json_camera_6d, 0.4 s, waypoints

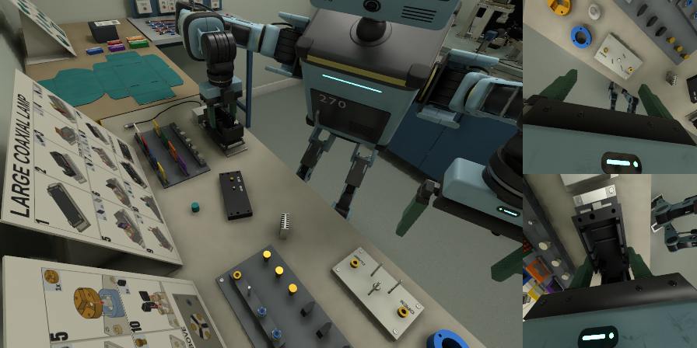R -117 -164 773, -5 71 70, 81 -37 44, 58. L 257 100 347, -5 71 70, -85 -40 34, 110. Base. Camera 1349, 6 -71 -70
{"right": {"position": [-0.117, -0.164, 0.773], "rotation": [-0.577, -0.594, 0.561, 0.815, -0.373, 0.444], "gripper": 0.058}, "left": {"position": [0.257, 0.100, 0.347], "rotation": [-0.522, 0.577, -0.628, -0.851, -0.398, 0.342], "gripper": 0.110}, "base": [0.000, 0.000, 0.000]}

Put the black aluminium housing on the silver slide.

{"right": {"position": [-0.121, -0.152, 0.780], "rotation": [-0.577, -0.594, 0.561, 0.815, -0.370, 0.446], "gripper": 0.048}, "left": {"position": [0.257, 0.100, 0.347], "rotation": [-0.522, 0.577, -0.628, -0.851, -0.398, 0.342], "gripper": 0.110}, "base": [0.000, 0.000, 0.000]}
